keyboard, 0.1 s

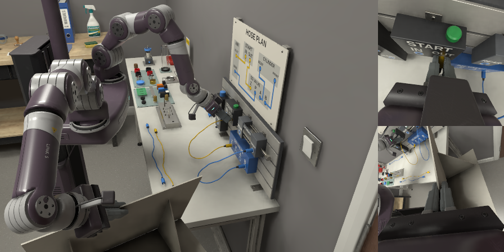R -159 537 528, 48 62 62, 38 49 -78, 7. L 158 662 1182, 69 70 16, 22 0 -98, 13. Base. Camera 847, 0 51 86, 100 0 0

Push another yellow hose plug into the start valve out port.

R> d1 x7 L> a3 f1 s1 x13
